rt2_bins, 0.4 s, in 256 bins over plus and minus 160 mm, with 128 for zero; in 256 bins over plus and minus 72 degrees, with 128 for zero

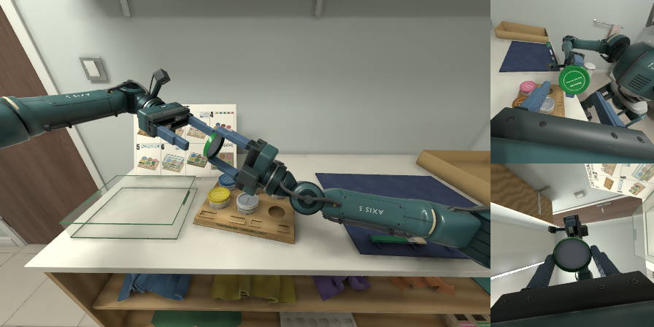R 464 65 247, 38 86 34, 15 31 -94, 68. L 490 115 259, -40 -85 -34, -90 43 1, 81. Base. Camera 120 1 400, 87 1 -49, 1 -100 0

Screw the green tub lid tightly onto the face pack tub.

0 128 128 128 128 128 128 120 115 106 125 128 128 128 67 128 128 128
